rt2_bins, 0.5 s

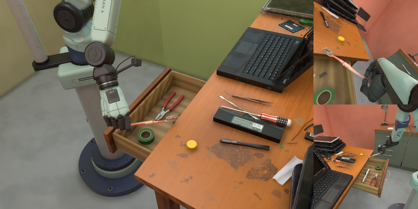R 130 -466 790, 1 -13 -99, 12 -98 13, 0, tips 19 36 106, 19 55 108, 6 45 63, -10 43 56, -22 41 51. Camera 173 -1063 1447, 7 71 -70, 98 -20 -10

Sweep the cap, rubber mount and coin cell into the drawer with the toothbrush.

0 159 54 143 125 127 177 255 128 128 128 128 128 128 128 128 128 128 128 128 128 128 128
